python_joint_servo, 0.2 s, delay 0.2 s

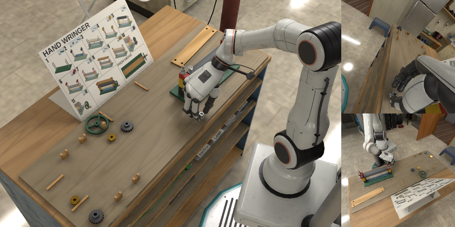R joints 44 2 130 23 72 -143, 397 -148 46, 0 0 -100, 61 79 0, 20, tips 21 46 177, 34 87 179, 9 87 178, -14 57 94, -30 55 84. Torso joints 410. Camera 212 754 1172, 20 -59 -78, -94 -33 1
arm.servo_j([0.774, 0.035, 2.270, 0.399, 1.262, -2.488])
arm.gripper.move(0.020)
arm.move_thumb(0.021, 0.046, 0.177)
arm.move_index(0.034, 0.087, 0.179)
arm.move_middle(0.009, 0.087, 0.178)
arm.move_ring(-0.014, 0.057, 0.094)
arm.move_little(-0.030, 0.055, 0.084)
torso.move(0.410)

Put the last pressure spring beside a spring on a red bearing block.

arm.servo_j([0.775, 0.049, 2.279, 0.415, 1.239, -2.502])
arm.gripper.move(0.000)
arm.move_thumb(0.021, 0.055, 0.176)
arm.move_index(0.034, 0.076, 0.178)
arm.move_middle(0.009, 0.077, 0.178)
arm.move_ring(-0.015, 0.057, 0.093)
arm.move_little(-0.030, 0.055, 0.085)
